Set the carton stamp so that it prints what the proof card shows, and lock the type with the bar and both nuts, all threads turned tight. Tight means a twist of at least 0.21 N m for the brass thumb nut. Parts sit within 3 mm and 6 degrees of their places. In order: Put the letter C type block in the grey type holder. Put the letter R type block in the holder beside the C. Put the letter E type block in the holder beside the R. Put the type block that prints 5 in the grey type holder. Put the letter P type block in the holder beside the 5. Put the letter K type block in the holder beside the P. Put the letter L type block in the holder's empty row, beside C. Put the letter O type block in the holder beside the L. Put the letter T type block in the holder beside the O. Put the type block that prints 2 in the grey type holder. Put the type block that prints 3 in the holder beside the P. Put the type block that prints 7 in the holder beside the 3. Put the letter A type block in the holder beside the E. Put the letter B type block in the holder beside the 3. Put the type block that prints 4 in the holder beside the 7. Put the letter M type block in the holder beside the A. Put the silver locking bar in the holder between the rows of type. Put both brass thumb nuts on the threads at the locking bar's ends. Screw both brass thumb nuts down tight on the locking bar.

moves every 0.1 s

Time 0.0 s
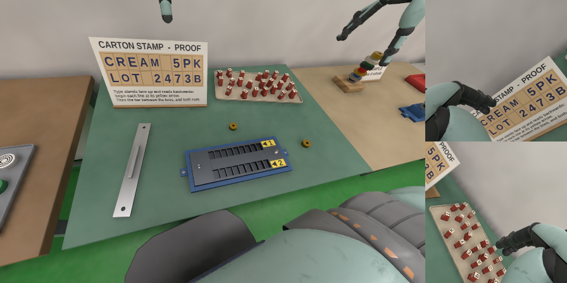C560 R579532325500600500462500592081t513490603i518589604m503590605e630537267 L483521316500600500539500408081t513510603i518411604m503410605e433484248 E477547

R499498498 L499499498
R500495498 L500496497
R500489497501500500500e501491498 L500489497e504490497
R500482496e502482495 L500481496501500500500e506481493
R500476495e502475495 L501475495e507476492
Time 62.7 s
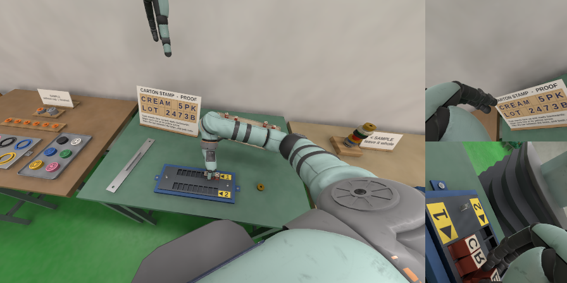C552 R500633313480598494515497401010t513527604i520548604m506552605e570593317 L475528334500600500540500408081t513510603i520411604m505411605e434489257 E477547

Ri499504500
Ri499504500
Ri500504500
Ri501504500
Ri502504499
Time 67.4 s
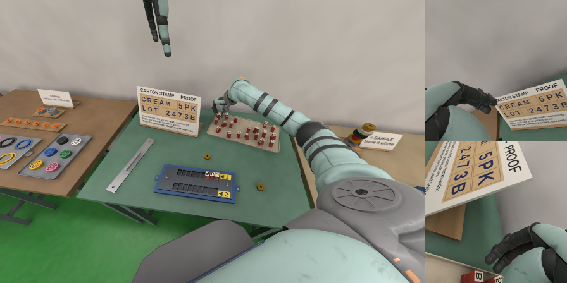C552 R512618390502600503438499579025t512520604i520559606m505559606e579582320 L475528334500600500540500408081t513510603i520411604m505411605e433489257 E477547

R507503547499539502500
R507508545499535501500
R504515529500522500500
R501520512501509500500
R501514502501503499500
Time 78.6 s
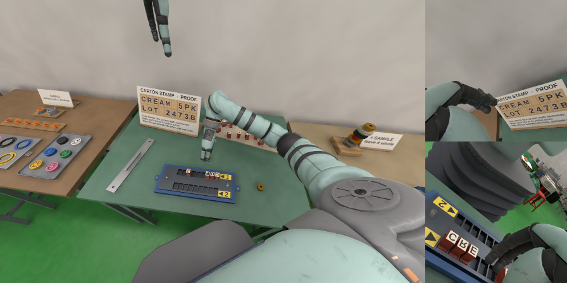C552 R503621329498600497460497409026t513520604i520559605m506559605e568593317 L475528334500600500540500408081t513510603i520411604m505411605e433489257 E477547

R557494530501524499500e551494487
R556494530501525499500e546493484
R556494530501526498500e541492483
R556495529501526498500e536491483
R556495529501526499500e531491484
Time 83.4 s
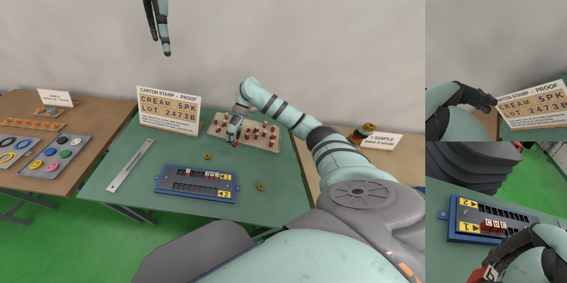C552 R524616341519598496432510427013t513526604i520551606m506552606e585582317 L475528334499600500540500408081t513510603i520411604m505411605e433489256 E477547

R440494469499475492500e442493524
R440495469500476492500e437492520
R440496470501477493500e434491514
R441497470501479494500e432486509
R442498470502481495500e432483502
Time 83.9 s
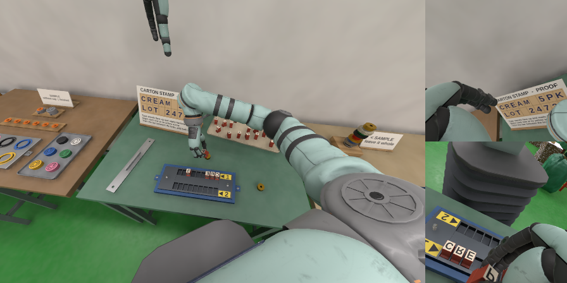C552 R492614325533594508473518405013t513526604i520551606m506552606e550576327 L475528334499600500540500408081t513510603i520411604m505411605e434489257 E477547

R446505471502483496500e434493492
R453513475502486496500e441503484
R470521484501491498500
R488524492
R498516497500499501500
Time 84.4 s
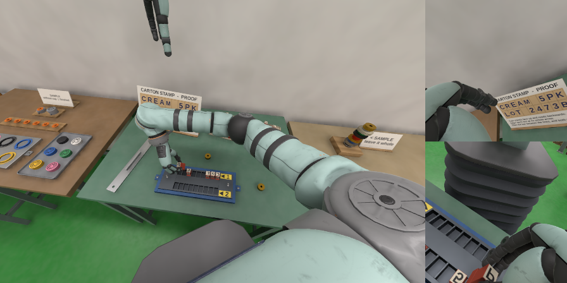C552 R472623315537591518496521402013t513526604i520551606m506552606e526578321 L475528334500600500540500408081t513510603i520411604m505411605e434489257 E477547

hold
hold
hold
R501505500497501502500
R502512501494501502500
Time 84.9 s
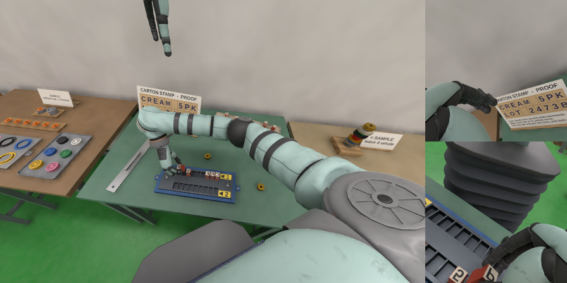C552 R472626315535592516495519402013t513526604i520551606m506552606e526580320 L475528334500600500540500408081t513510603i520411604m505411605e434489257 E477547

R503513502495501501500
R503510501m499491496
R502507500
R500503499
R498501498
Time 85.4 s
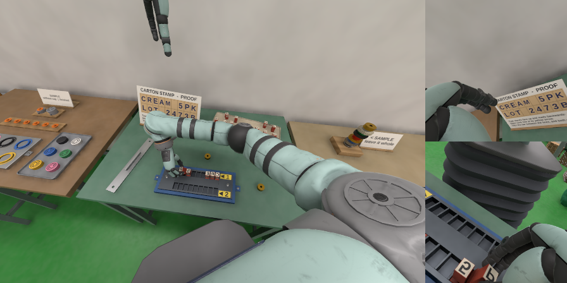C552 R473631316535593512494515401013t513526604i520551606m506551606e526584318 L475528334500600500540500408081t513510603i520411604m505411605e434489257 E477547

R497500497
R497500497
R498499497500500502500
R502499499497501508500
R506500501493503515500
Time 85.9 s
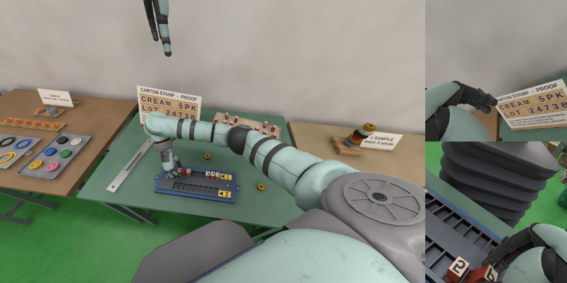C552 R472632315530595510493513401013t513526604i520551606m506551606e527586317 L475528334500600500540500408081t513510603i520411604m505411605e434489257 E477547

R508501503491503519500
R509503503491502520500e527526491
R508504502492501516500e520523490
R506503502494500511500
R503503501497500506500
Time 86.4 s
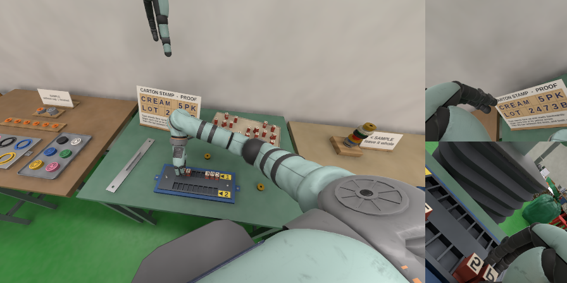C552 R474634317500600494489494401013t513526604i520551606m506551606e540597314 L475528334500600500540500408081t513510603i520411604m505411605e433489257 E477547

hold
hold
R500499499
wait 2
Rt500508498i499496499m499495498
Rt501500500i500499500m500499500
Rt500499500i500501500m500501500
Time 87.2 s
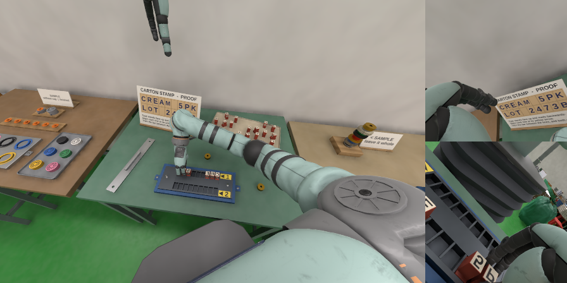C552 R475634317498600493489493401015t513524605i520552606m506552606e540598314 L475528334500600500540500408081t513510603i520411604m505411605e434489257 E477547

R500499499t500499500i500502500m500502500
Rt500498500i500502500m500502500
Rt500497500i500503500m500503500
Rt500495500i500506500m500506500
Rt500497500i500505499m500505499
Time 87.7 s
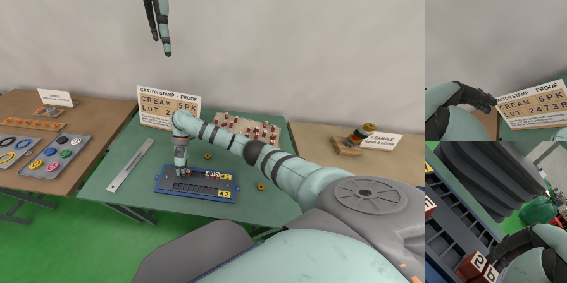C552 R475635317498600493489493401022t513521605i520556606m506556606e540598314 L475528334500600500540500408081t513510603i520411604m505411605e434489257 E477547

Rt500499500
hold
R500492499
R500481499
R506473505500508500500i500499500
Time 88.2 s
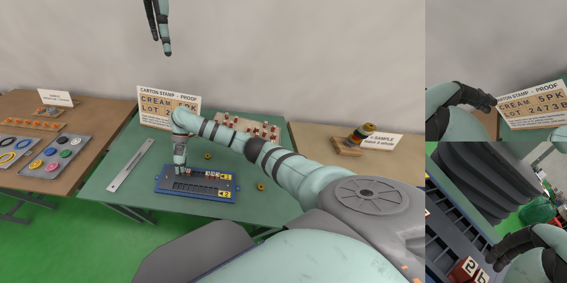C552 R475629317498600494487494401027t513520605i521559605m506559605e541596315 L475528334500600500540500408081t513510603i520411604m505411605e434489257 E477547

R516472515501523500500
R524477523501534500500e540503501
R530485528500539499500e543508494
R530491528500542499500
R528494527501543499500
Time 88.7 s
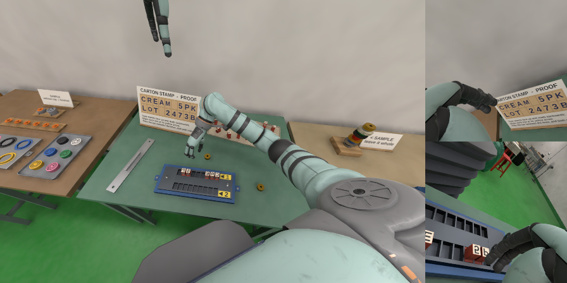C552 R488621331496600497427495432026t513520605i520558605m506559605e562598315 L475528334500600500540500408081t513510603i520411604m505411605e433489257 E477547

R526495526501542499500
R525496525500542499500e531509484
R524496524500542499500e526509483
R523496523501541499500e524506485
R523495523501541499500e521504487
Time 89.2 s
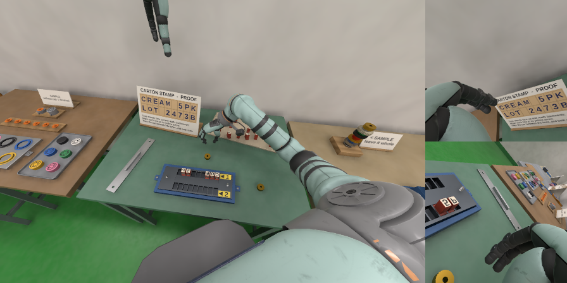C552 R502619346497600501400497505026t513520605i520558605m506559605e580602307 L475528334500600500540500408081t513510603i520411604m505411605e433489257 E477547

R524495524500542499500e517503489
R524496524499542498500e512501491
R525497524500542498500e508501494
R526497526500542499500e504501496
R527498528500542499500
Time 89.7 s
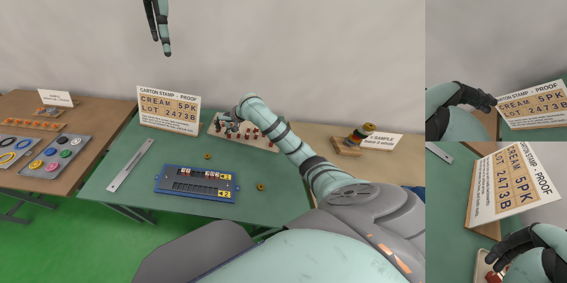C552 R516617361499600501435499576026t513520605i520558605m506559605e586603302 L475528334500600500540500408081t513510603i520411604m505411605e433489257 E477547

R529500529499541499500
R529505530499538499500
R524512524500529498500
R513519512500516498500
R504518503
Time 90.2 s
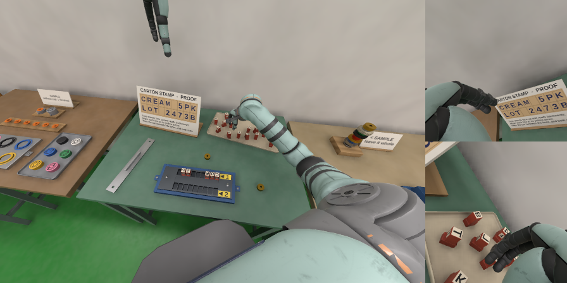C552 R528624373500600499481501598026t513520605i520558605m506559605e585603302 L475528334500600500540500408081t513510603i520411604m505411605e433489257 E477547

R500509500
hold
hold
hold
hold
R498503498500501500500
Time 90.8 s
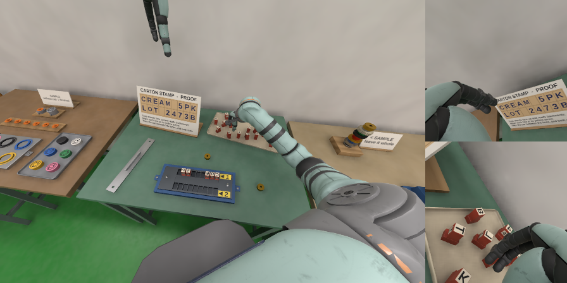C552 R528626373500600500481500598026t513520605i520558605m506559605e584604301 L475528334500600500540500408081t513510603i520411604m505411605e433489257 E477547

R495508498
R494513497
R494517497501500500500
R495516498
R497513499
